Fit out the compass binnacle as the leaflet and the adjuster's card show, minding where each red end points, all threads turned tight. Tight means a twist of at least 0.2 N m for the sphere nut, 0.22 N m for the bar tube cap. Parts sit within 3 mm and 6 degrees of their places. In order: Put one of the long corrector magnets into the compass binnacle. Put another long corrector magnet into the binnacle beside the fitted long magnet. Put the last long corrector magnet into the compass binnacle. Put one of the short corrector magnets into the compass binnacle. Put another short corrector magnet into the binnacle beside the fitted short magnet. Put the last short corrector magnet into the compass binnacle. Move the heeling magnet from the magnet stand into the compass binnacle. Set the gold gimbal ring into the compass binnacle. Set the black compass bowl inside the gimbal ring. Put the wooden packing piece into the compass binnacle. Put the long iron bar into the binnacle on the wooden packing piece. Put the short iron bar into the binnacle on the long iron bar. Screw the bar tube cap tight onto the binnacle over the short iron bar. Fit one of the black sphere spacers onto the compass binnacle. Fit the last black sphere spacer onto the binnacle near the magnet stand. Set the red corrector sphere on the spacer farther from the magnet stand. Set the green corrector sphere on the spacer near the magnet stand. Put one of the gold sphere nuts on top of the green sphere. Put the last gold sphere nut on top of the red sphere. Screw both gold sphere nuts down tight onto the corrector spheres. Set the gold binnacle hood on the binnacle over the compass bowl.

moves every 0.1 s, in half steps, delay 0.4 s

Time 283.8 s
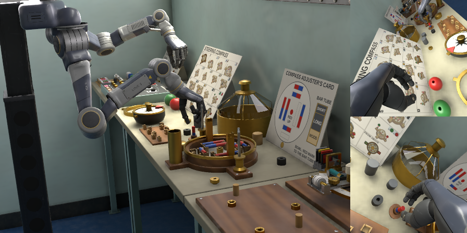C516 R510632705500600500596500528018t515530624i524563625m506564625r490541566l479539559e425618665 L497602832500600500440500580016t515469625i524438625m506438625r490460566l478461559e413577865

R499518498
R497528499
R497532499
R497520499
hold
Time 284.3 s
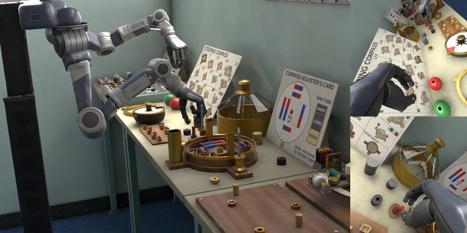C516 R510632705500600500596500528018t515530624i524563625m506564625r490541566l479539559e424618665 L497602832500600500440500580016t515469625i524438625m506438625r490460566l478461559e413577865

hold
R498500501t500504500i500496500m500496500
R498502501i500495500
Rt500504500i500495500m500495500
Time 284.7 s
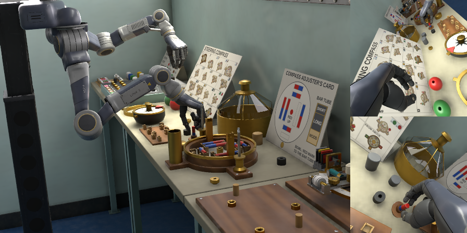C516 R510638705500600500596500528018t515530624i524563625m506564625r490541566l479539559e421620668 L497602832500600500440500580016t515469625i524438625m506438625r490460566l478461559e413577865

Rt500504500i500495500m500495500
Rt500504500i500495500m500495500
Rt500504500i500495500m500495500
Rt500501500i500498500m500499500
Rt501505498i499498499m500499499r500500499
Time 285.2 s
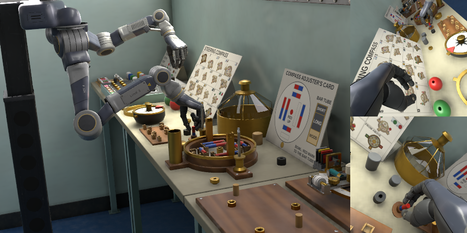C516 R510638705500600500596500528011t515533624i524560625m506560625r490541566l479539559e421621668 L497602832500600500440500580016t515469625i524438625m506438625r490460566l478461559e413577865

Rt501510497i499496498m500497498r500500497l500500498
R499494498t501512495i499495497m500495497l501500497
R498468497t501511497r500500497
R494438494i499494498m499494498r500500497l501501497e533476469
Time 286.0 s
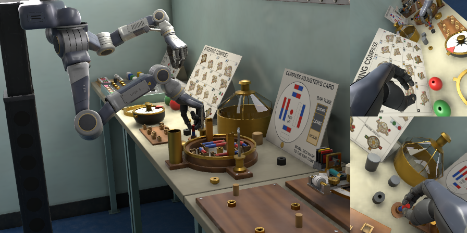C516 R510637705500600500596500528003t515537624i524555625m507556625r490541564l479539557e422620667 L497602832500600500440500580016t515469625i524438625m506438625r490460566l478461559e413577865

R478466397i498495498r499501497l500501498
R493492386
R516510386
R539518393r500501498l500501499e498478478
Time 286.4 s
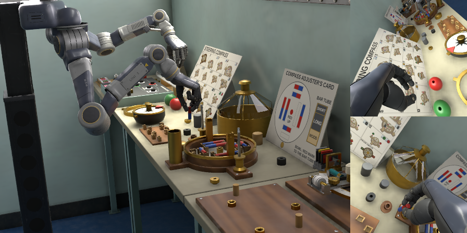C516 R506616696501600500596499528002t515538624i524554625m506556625r491541560l479539554e428612657 L497602832500600500440500580016t515469625i524438625m506438625r490460566l478461559e413577865

R560526404e518470475
R574530417
R579534433
R573538450
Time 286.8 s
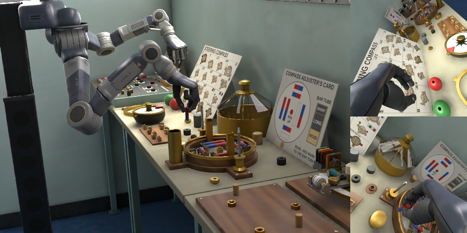C516 R505613672500600500596500528002t515538624i524555625m506556625r490541557l479540552e422610652 L497602831500600500440500580016t515469625i524438625m506438625r490460566l478461559e413577865

R552540469
R527538486
R510524497
hold
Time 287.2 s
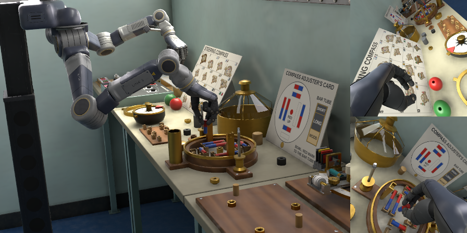C516 R519619655500600500596500528002t515538624i524555625m506556625r490542556l478541551e428603648 L497602831500600500440500580016t515469625i524438625m506438625r490460566l478461559e413577864

hold
hold
hold
hold
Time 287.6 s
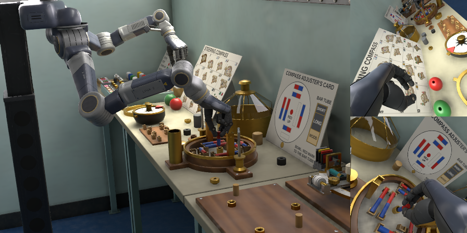C516 R529628648500600500596500528002t515538624i524555625m506556625r490542556l478541551e432602649 L497602831500600500440500580016t515469625i524438625m506438625r490460566l478461559e413577865

hold
R498496504
hold
hold
hold
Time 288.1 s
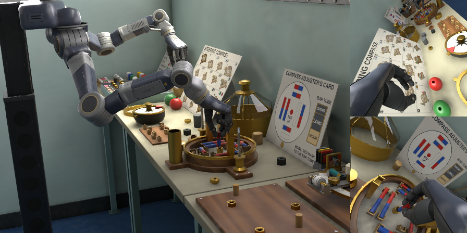C516 R529628649500600500596500528002t515538624i524555625m506556625r490542556l478541551e432602649 L497602831500600500440500580016t515469625i524438625m506438625r490460566l478461559e413577865

R496502500500500496500
R496508500500500493500
R497516502
R498522501
R498528501499500498500
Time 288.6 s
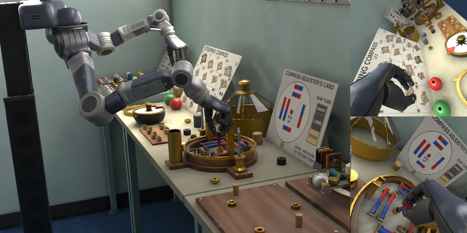C516 R529628649500600500596500528002t515538624i524555625m506556625r490542556l478541551e432602649 L497602831500600500440500580016t515469625i524438625m506438625r490460566l478461559e413577865

R498528501
R497516499
Re500496496
hold
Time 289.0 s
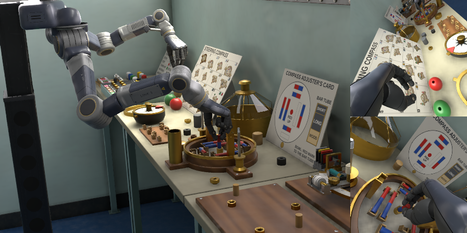C516 R529631649503600500596497528002t515538624i524555625m506556625r490542556l478541551e430605650 L497602831500600500440500580016t515469625i524438625m506438625r490460566l478461559e413577865

R497498499
Rt500508498i499497499m500495498r500501500 L491502501t500503500i500497500m500496500
Rt500503499i500499499m500498499 L464512498500496500500
R497496502t500499500i500501500m500501500r500499500 L433524498500492500500
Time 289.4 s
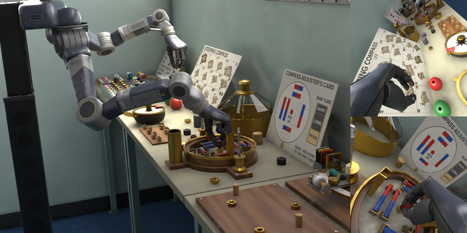C516 R529635649504600500596496528002t515538624i524555625m506556625r490542556l478541551e429606651 L497602831500600500440500580016t515469625i524438625m506438625r490460566l478461559e413577865

Rt500498500i500502500m500502500r500499500 L403534497500488500500
R497492502t500497500i500503500m500503500 L383542495500486500500e390558507
R498464504500498500500t500496500i500504500m500504500 L378548493500486500500e381560496
R496432509500496500500t500493500i500508500m500508500r500500503l500499501 L379550492498488501500e380562478
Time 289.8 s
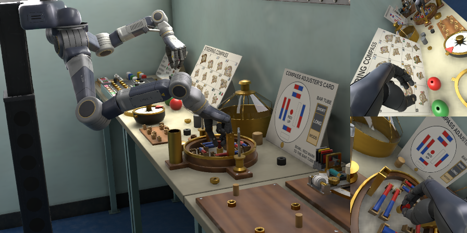C516 R529636649504600500596496528003t515537624i524555625m506556625r490543556l478541551e429606651 L494603831500600500439500580020t515471625i524436625m506435625r490460566l478461559e410579865

R487410526500490500500r500499504l500498505 L382556493498488501500e378564458
R479400547500482500500m500504500r500499507l500499504 L388564495499488503500e377564438
R472414570500472500500 L404576494499490503500e390560421
R468434587501466502500r500499504l501500502 L424582496501492502500e408550415
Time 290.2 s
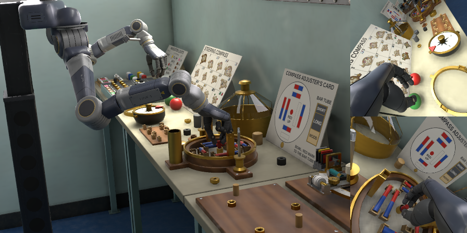C516 R529632649504600500596496529010t515534624i524558625m506559625r490542556l478541551e430605650 L471612830501600500432500573022t515472625i524435625m506434625r490460566l478461559e386592866

R464456596501462502500r500500502 L454574497500494500500e439534432
R460472601501458502500r500500502l500500502 L480558498
R459486603499458503500l500500502 L491534501
R460494605498458501500
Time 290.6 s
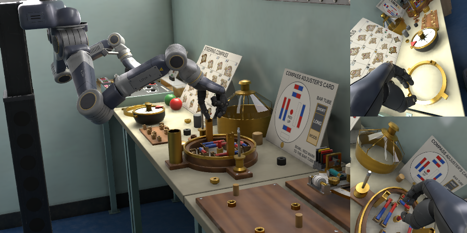C516 R525612659504600500591496541022t515528624i524565625m506565625r490541563l478540555e433599646 L447627829500600499425501566022t515472625i524435625m506434625r490460566l478461559e359606853

R458500606500458500500r500500501e518504515
R457504604501458502500l500500501e521504516
R458510602501458502500e524506521
R459514603501458502500e527508526
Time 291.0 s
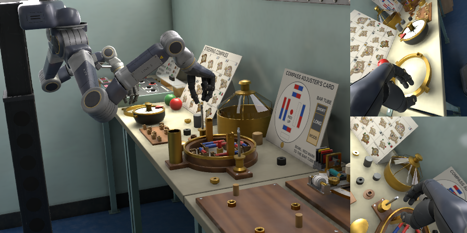C516 R516606681503600501574497567022t515528624i524565625m506565625r490540565l478540558e436599648 L441639828501600499423501564022t515472625i524435625m506434625r490460566l478461559e350612842

R459516603500460500500e531506528
R459518603500460500500e533506532
R461520602501458502500e536504537
R461522602501458502500e540502539
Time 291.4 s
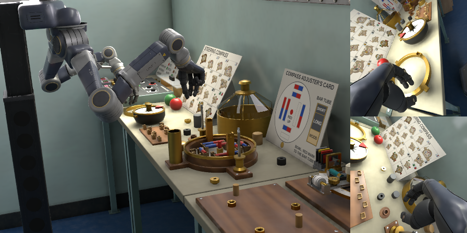C516 R508607705502600501549498587022t515528624i524565625m506565625r490540566l478539559e441600651 L440639828500600499423501564022t515472625i524435625m506434625r490460566l478461559e350612842

R458524602500460500500e540500544
R460522601500460500500e542498547
R460524601500460500500e543496553
R460526601500460500500e543494561
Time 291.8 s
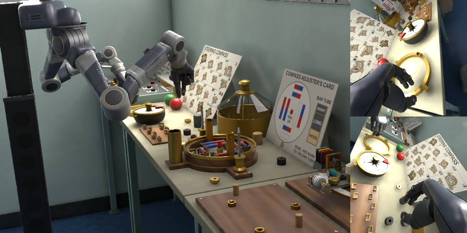C516 R499611728501600501519499598022t515528624i524565625m506565625r490540566l478539559e448601659 L440639828500600499423501564022t515472625i524435625m506434625r490460566l478461559e350611842

R460526601502460499500e541490566
R460526601502460499500
R460528601500460500500
R460530601500460500500
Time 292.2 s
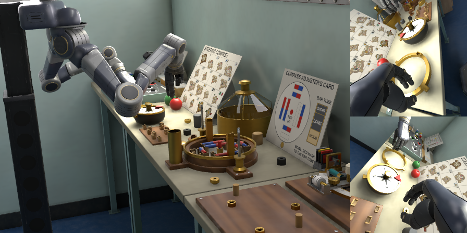C516 R490617751500600500487500599022t515528624i524565625m506565625r490540566l478539559e458600669 L440640828500600499423501564022t515472625i524435625m506434625r490460566l478461559e350612842

R460532598500460500500
R459534596502460499500e521480594
R462540592502462499500e512480595
R467544582502468499500e501484592
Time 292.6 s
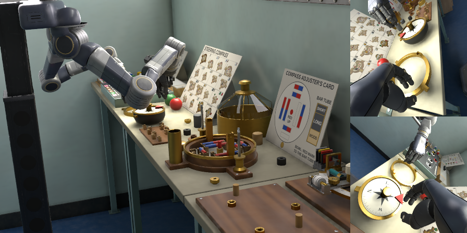C516 R482623773500600500457500590022t515528624i524565625m506565625r490540566l478539559e467598686 L440639828500600499423501564022t515472625i524435625m506434625r490460566l478461559e349612842

R475544556500478500500
R485538530500486500500
R494522510502494499500
R497506499
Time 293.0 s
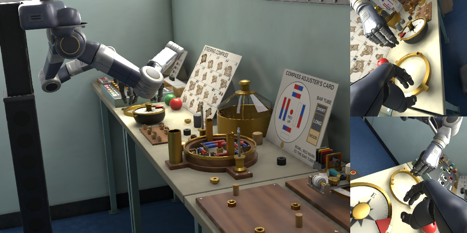C516 R473631795500600499432500573022t515528624i524565625m506565625r490540566l478539559e471594707 L440640828500600499423501564022t515472625i524435625m506434625r490460566l478461559e350612842

hold
hold
hold
hold
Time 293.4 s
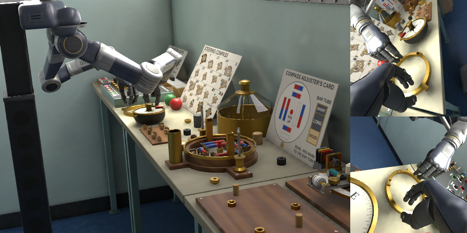C516 R470639804500600499423501564022t515528624i524565625m506565625r490540566l478539559e470593718 L440640829500600499423501564022t515472625i524435625m506434625r490460566l478461559e349612842

hold
R500498496
hold
R500500496
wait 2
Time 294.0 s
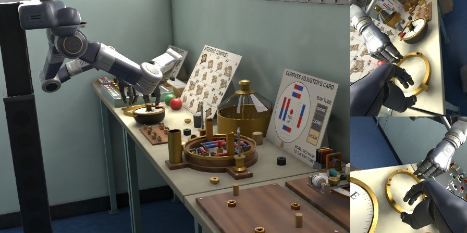C516 R470639804500600500424501564022t515528624i524565625m506565625r490540566l478539559e470593718 L440640828500600499423501564022t515472625i524435625m506434625r490460566l478461559e349612842

R500510496 L501510497
R500524496 L501524497
R500532496 L501532497
R498530497 L501530497
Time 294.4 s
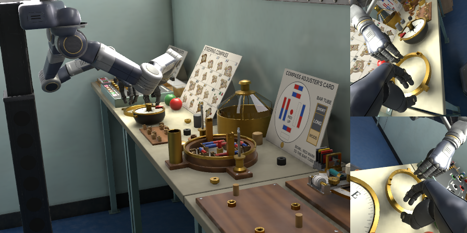C516 R470639804500600500424501564022t515528624i524565625m506565625r490540566l478539559e470593717 L440640828500600499423501564022t515472625i524435625m506434625r490460566l478461559e349612842

R499518498 L499518498
hold
hold
R498500497t500504500i500496500m500496500 L499500498t500495500i500504500m500504500
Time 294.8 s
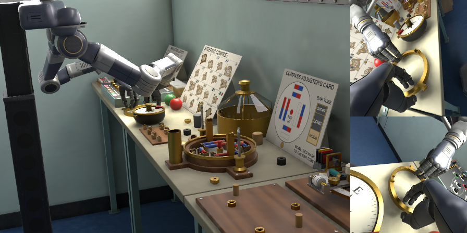C516 R470645803500600499424501564022t515528624i524565625m506565625r490540566l478539559e469595717 L441645828500600499423501564022t515472625i524435625m506434625r490460566l478461559e349613840

Rt500505500m500495500 L499502498t500494500i500505500m500505500
R499500498i500495500m500495500 Lt500494500i500505500
Rt500505500i500495500m500495500 Lt500493499i500505500m500505500
Rt500505500i500495500m500495500 Lt500493499i500505500m500505500
Rt500505500i500495500m500495500 Lt500493499i500501500m500505500
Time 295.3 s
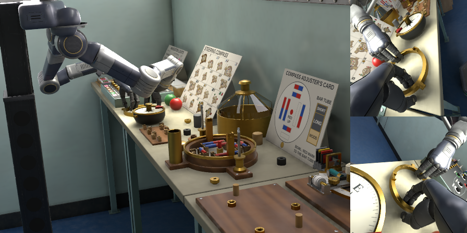C516 R470647804500600499424501564022t515528624i524565625m506565625r490540566l478539559e468596717 L441647828500600499423501564022t515472625i524435625m506434625r490460566l478461559e349613839

Rt500505500i499500500m500500499 Lt500495500m500499500
Rt501505498i499497499m500497498 Lt501495499i499504499m500503499
Rt502516494i498492497m500492496r500500497l501500498 Lt502485494i498511497m500508496r500499498l501500498
Rt503526488i498486494m499486493 Lt503475488i497516494m499514493r500500497
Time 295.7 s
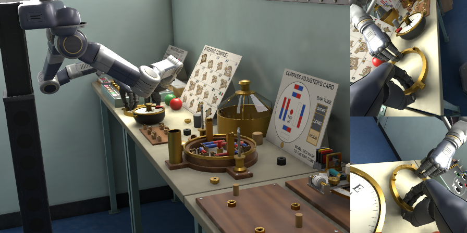C516 R470647804500600500424500564010t515534625i524559626m506559626r490540566l478539559e468596718 L441647828500600500423501564010t515466625i524441626m506441626r490460566l478461559e349613839

Rt503528487i497484493m499485492r500500497l501500497 Lt503473487i497516493m499515492l501500497
R500496496m499485493r500500497 L499496498t503472487i496516493m499514493r500500497
R500472493500502500500i497485494r500500497l500500498 L500472496501502502500i496515494r500500497l501500498
R505442485500504500500r500500497l500500498 L507442491501506502500r500500497l500500498
R515424466502512499500r500500497l500501498e520482463 L522426478502512499500r500500497l500500498
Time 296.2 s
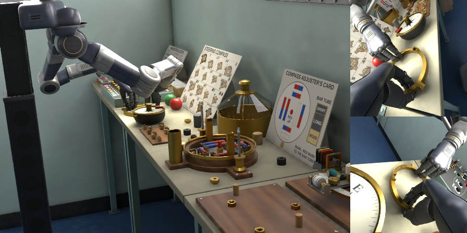C516 R470647804500600500424500564006t515537624i524558626m507557625r490540565l479540558e468596718 L441647828500600499423501564006t515463624i524443626m506442625r490460565l479461558e349613839

R521422446500520500500e519486442 L538420466502518499500
R528428433500524500500r500501497l500501498e511492433 L549428457500524500500r500499497l500499498
R532438428500526500500e506496431 L556438453500528500500
R531446426500528500500e500498430 L559446451500528500500
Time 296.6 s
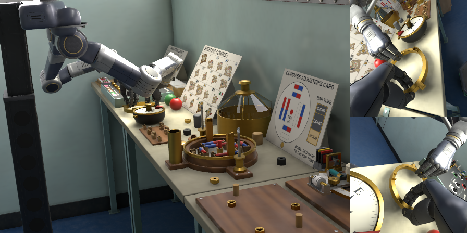C516 R470643803500600499424500565004t516537624i524557625m509557625r490540561l479540555e469595716 L442643828500600499424500565004t514463624i523443625m506443625r490460561l479460556e351612842

R531450423500530500500m496485492r499501498l500501498 L563452449500528500500r500499499l500499498
R531454423500530500500 L564454448501530497500
R530458422498530501500 L565456445501530497500
R529460423498530501500r500502499 L567460444500530500500r499499499e613448503
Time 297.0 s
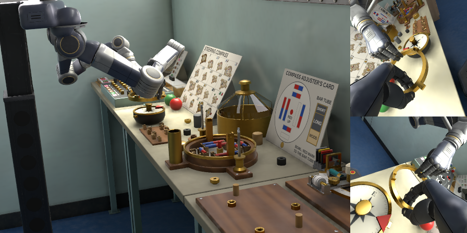C516 R477626790500600500437500578004t516538624i525557625m509557625r490541558l479541553e472594701 L452626819500600500438500578004t514462624i523443626m506443625r490460558l479460553e370605856

R530460424500530500500 L569462443500530500500e612446489
R531462426500530500500 L570462442501532497500e608450474
R529464427497530499500 L569464440501532497500e605450461
R527466428497530499500 L568466439500530500500e601448452
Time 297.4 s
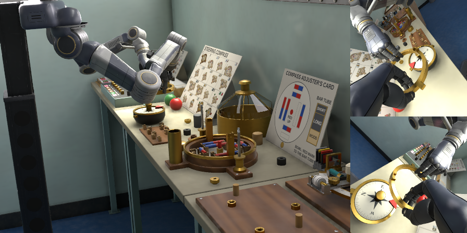C516 R484616773500600500457500590004t515538624i525557625m507557625r490542556l478542551e469595686 L467616808500600500457500590004t515462624i523443626m506443625r490459557l478459551e395596862

R528466430500532500500 L571466439500530500500e598448437
R526468434500530500500 L569468440501530497500e588448429
R524474439500528500500 L564474443501528497500e576450425
R517488455500522500500 L549490457501522497500e555466435
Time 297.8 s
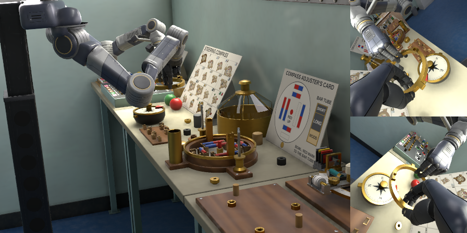C516 R491609757500600500479500598004t515538624i525557625m507557625r490543555l478542551e465594674 L483608794500600500480500598004t515462624i523443626m506443625r490458556l478459551e419585857

R510502471497514499500 L532504472499514498500e533482453
R503502489497506499500 L513506490e516490476
L501500502502502499500
hold
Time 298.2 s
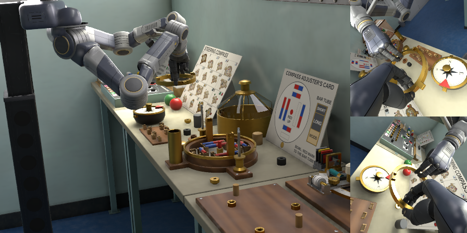C516 R497603742500600501503499600004t515538624i525557625m507557625r490543555l478542551e461594665 L498602780499600500502500600004t515462624i523443626m506443625r490458556l478459551e438574842

R496496500
hold
hold
B500499500
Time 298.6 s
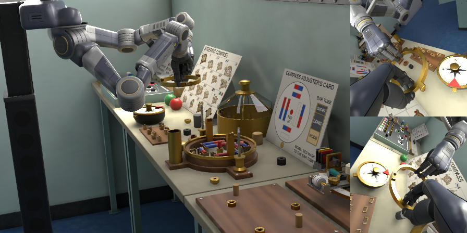C516 R499603738500600500509500600004t515537624i525557625m507557625r490543555l478542551e459594663 L503603776499600500509500600004t515463624i523443626m506443625r490458556l478459551e443571836

B500493500
B500485500
B500476500
Lt503473488r500499499 B500468499
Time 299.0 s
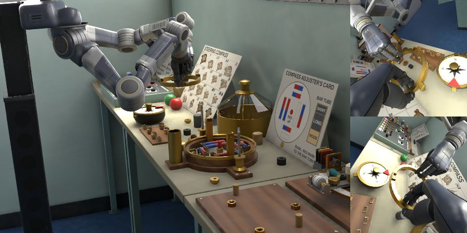C516 R499603738500600500509500600004t515538624i525557625m507557625r490543555l478542551e459594663 L503603776500600500509500600004t515462624i523443626m506443625r490458556l478459551e443571836

B499461499
B499455499
L497496499 B499450500
B500445499
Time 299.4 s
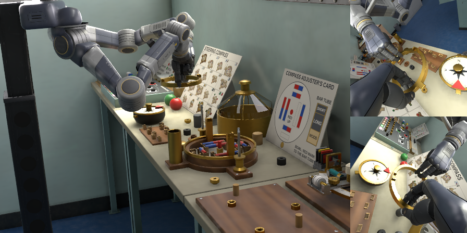C516 R501603734500600499509501600004t515538624i525557625m507557625r490543555l478542551e460594658 L504603772500600499509501600004t515462624i523443626m506443625r490458556l478459551e444571830

B499441499
B499439499
B499437499
B499436499
